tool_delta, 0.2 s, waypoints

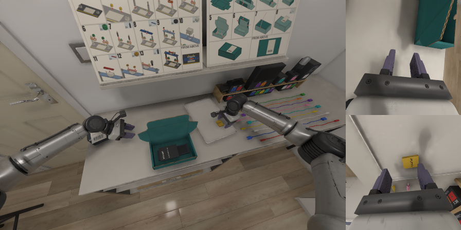R 320 604 389, -1 100 -1, -36 0 93, 62. L -221 548 286, 69 71 17, 24 0 -97, 38. Base. Head -14 54. Camera 670, 0 81 59, 100 0 0

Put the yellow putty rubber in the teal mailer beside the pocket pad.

R493521506499499500500 L499500500 B500500500
